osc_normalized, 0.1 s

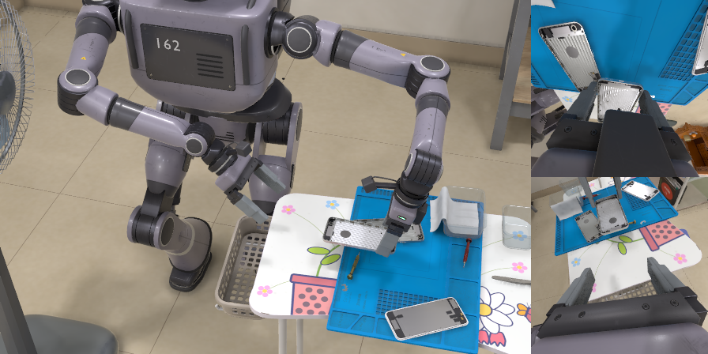R 367 256 105, 7 77 -63, 100 -10 -1, 94. L 375 519 74, 1 -27 -96, 100 1 1, 77. Camera 1627 639 1293, -73 -23 -65, -28 96 -2

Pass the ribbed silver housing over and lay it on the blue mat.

[0.000, 0.000, 0.000, 0.000, 0.000, 0.000, -1.00, -0.018, 0.136, -0.043, -0.003, 0.000, 0.053, -0.44]
